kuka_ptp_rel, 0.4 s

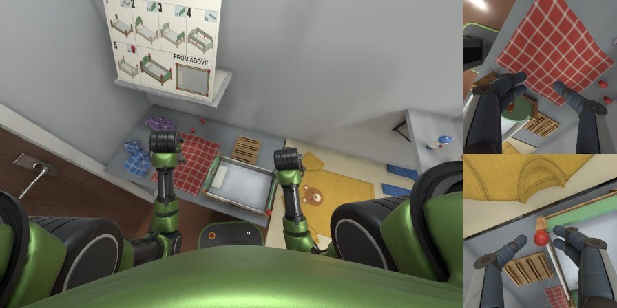R joints -4 -17 133 -25 -85 -143, 386 -244 124, 0 0 -100, -80 61 0, 41, tips 0 -29 146, 12 29 147, -12 29 147. L joints -5 -3 130 -11 -88 -166, 463 208 171, 0 0 -100, 98 21 0, 42, tips 0 30 145, 12 -29 147, -12 -29 147. Torso joints 617. Base. Camera 97 -4 844, 47 -3 -88, -6 -100 0

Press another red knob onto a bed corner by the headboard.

R: PTP_REL {A1 -0.01, A2 1.82, A3 3.35, A4 0.09, A5 -4.68, A6 -2.21}
R: GRIP(41.6)
L: GRIP(41.9)
